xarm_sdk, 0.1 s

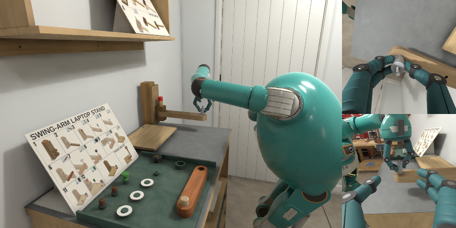R 489 -229 177, -12 98 -17, 99 12 0, 70, tips 0 -44 145, 12 42 147, -12 43 147. L 474 -103 144, 2 1 -100, 91 41 2, 16, tips 0 17 145, 12 -16 146, -12 -16 146. Base. Camera 39 1124 510, 45 -85 -29, -89 -46 -3
right.set_servo_cartesian([488.6, -228.9, 176.9, -178.9, -80.5, 96.0])
right.set_gripper_position(469)
right.move_thumb(0.0, -44.1, 145.2)
right.move_index(11.5, 42.4, 146.8)
right.move_middle(-11.5, 42.8, 146.5)
left.set_servo_cartesian([474.5, -103.3, 143.5, 178.7, 0.0, 114.3])
left.set_gripper_position(106)
left.move_thumb(0.0, 16.9, 144.7)
left.move_index(11.5, -15.6, 146.0)
left.move_middle(-11.5, -16.3, 146.0)
base.move(0.0, 0.0, 0.0)

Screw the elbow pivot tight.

right.set_servo_cartesian([488.4, -228.8, 176.9, -178.9, -80.5, 95.9])
right.set_gripper_position(472)
right.move_thumb(0.0, -44.3, 145.2)
right.move_index(11.5, 42.7, 146.8)
right.move_middle(-11.5, 43.2, 146.4)
left.set_servo_cartesian([475.6, -104.2, 144.2, 178.7, -0.5, 85.3])
left.set_gripper_position(7)
left.move_thumb(0.0, 5.9, 140.6)
left.move_index(11.5, -8.1, 143.5)
left.move_middle(-11.5, -7.6, 143.0)
base.move(-0.2, -0.1, 0.0)
